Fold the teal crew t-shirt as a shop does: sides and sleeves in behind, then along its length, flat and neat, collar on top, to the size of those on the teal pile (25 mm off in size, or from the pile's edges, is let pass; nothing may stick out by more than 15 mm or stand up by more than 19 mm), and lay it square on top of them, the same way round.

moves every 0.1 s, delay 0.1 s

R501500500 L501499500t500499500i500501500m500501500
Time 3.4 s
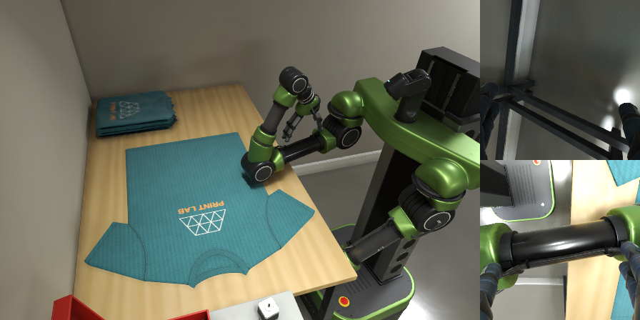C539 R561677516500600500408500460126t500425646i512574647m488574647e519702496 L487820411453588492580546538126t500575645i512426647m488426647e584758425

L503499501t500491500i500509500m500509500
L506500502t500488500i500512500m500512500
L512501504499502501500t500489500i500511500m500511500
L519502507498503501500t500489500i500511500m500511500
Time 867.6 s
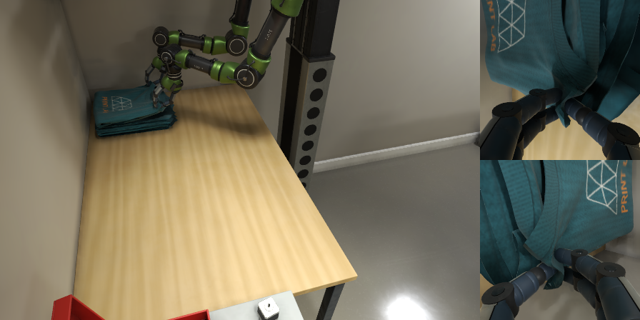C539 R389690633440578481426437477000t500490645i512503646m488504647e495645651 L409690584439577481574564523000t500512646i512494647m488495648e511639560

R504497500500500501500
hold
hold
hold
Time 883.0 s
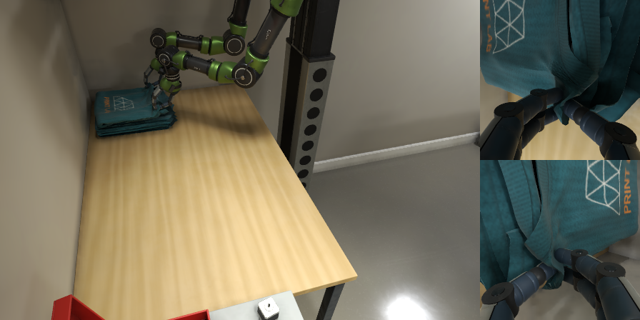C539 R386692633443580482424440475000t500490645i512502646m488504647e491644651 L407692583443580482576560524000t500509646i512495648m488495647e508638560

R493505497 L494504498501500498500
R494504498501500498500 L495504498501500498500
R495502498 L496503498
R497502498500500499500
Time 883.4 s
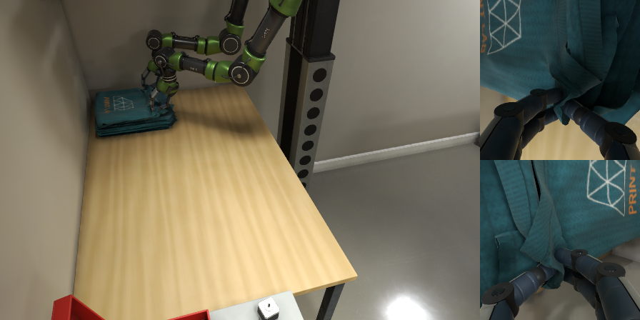C539 R384694632445582482422442475000t500490645i512502646m488504647e487643650 L405694583445581482578558525000t500509646i512495648m488495647e505637561

hold
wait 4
Rt500533478i500477485m500472483 Lt500466477i500529483m500525485
R501500500t500518489i500491494m500488492 L501501499t500481488i500513492m500511493
Rt500487500i500521501m500519500 Lt500513500i500482500m500481501
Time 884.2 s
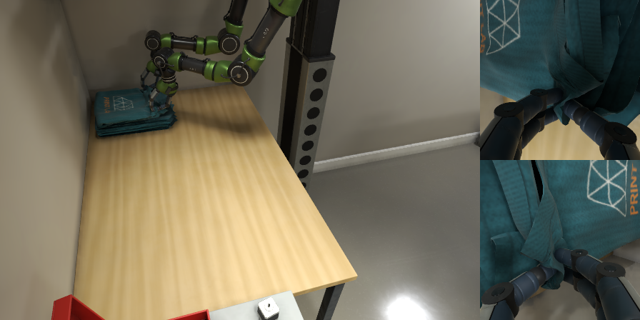C539 R383695632445582482422443475000t500490645i512503646m488504647e485642649 L405694583445582483578558525000t500509646i512495648m488494647e504636561

R501501500t500465501i500542501m500536500 L501501500t500536500i500463500m500465501
R501501500500500501500t500460501i500543501m500544500 Lt500542500i500463500m500464501
Rt500470500i500531499m500532499 L501500500t500533499i500469499m500470499
R503501500t500479499i500513499m500515499 Lt500522498i500485498m500485498
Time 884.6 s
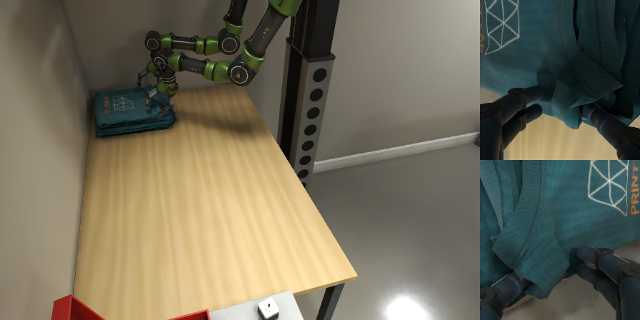C539 R382695632445581482423442475058t500464646i512540647m488539648e485642650 L404694583445581483578558525057t500537646i512463648m488463648e504636561

Rt500481498 Lt500519498i500493499m500493499
R505503501t500480498 L503504500t500518499
R505504501500501500500t500480498 Lt500517498
Rt500480499 L504505500t500517499
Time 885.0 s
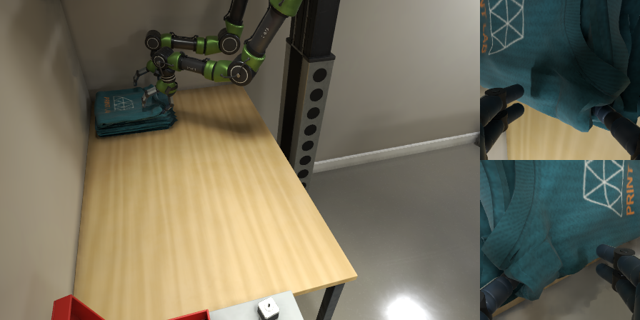C539 R383694632444581482423441475073t500458645i512548647m488548647e486642650 L404694582445582483578558525075t500545645i512452647m488453647e504636561

R505505501t500479499 L504505500500501501500t500517499
R506505501t500478498 Lt500517499
R506506501500500500500t500477498 L505506501t500518499
R507506502t500477498 L505506501
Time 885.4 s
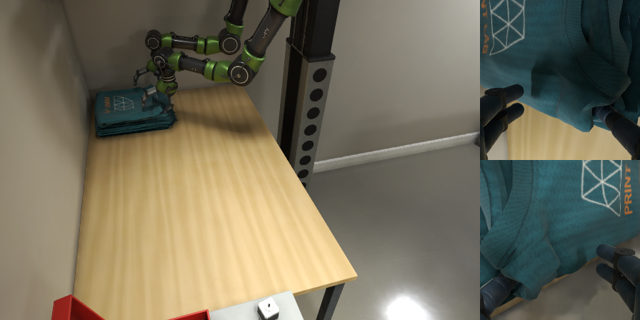C539 R383694632444581483423441476075t500456645i512548647m488548647e486643650 L404693582444581483577559524076t500546645i512452647m488453647e504636560

Rt500476498 L505506501499500500500t500519499
R507506502500500500500t500476497
R507506502 L505506501t500519498
R507506502t500476497 L506505501500500501500t500520498
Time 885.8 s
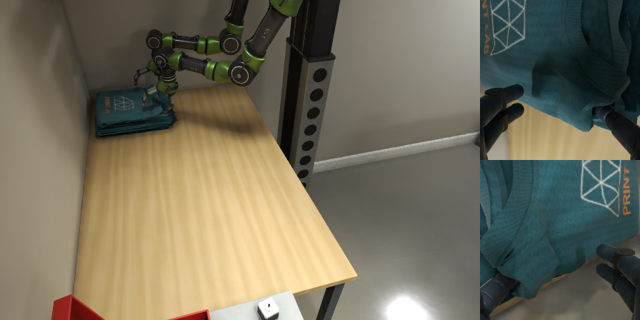C539 R383693632443580482424440476077t500454645i512548647m488548647e487643650 L405693583444581483577559524077t500547646i512452647m488453647e504636561

R507506502
R508506502500500500500
R508506502t500476496 L505505501499500501500
R508505502 L506504501
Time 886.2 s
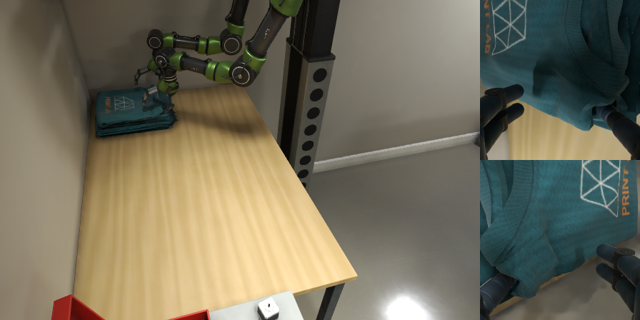C539 R384693632442580482424440476079t500452646i512548647m488548647e488643650 L405693583443580483577560524079t500549646i512452647m488452647e506637560

R508505503499500500500 L506504501
R509504503 L506503501
R509504503 L506503501
R509504502500500500500 L506503501t500516497
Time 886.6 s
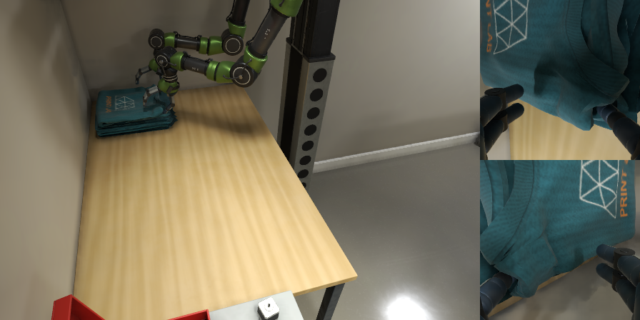C539 R385692633442579482424439476082t500449645i512548647m488548647e490644650 L406693583442580483576560524081t500551646i512452647m488452647e506637560

R508504502t500481497 L506502501500500501500t500515497
R508503502500500501500t500483497 L506502500t500513497
R508503502t500484497 L506501500t500511498
Rt500485497 Lt500509498
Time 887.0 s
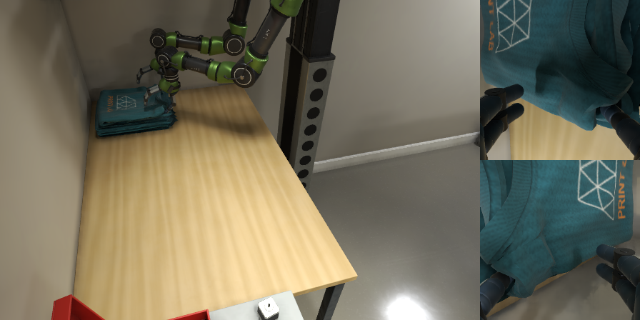C539 R387692633441579482425439476084t500446645i512548647m488548647e492644651 L407692583442579483576561524085t500555645i512452647m488452647e508638560

Rt500487497 Lt500507499
Rt500488498 Lt500506499
Rt500489498 Lt500504500
Rt500490499 Lt500503500
R504503501t500491499 Lt500502500
Rt500492499 L502501500499499501500t500501500
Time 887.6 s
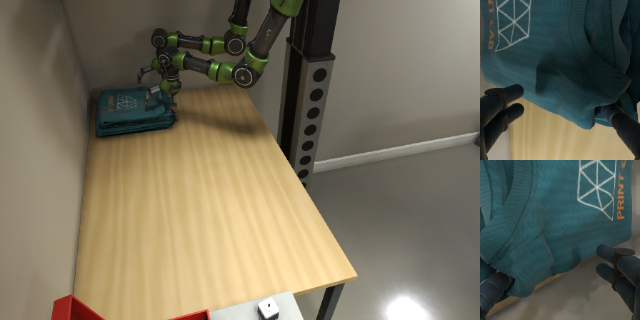C539 R387692633441579482425438476084t500447645i512548647m488548647e492644651 L407692583442579483576561524084t500554645i512452647m488452647e508638560

R504502501t500493499 L502500500t500501500
R504500501499500501500t500494499 L501498500499500502500t500500501
R504498501499500502500 L501497500499500503500t500499500
R504496500499500503500t500495499 L501495500499500503500t500498500
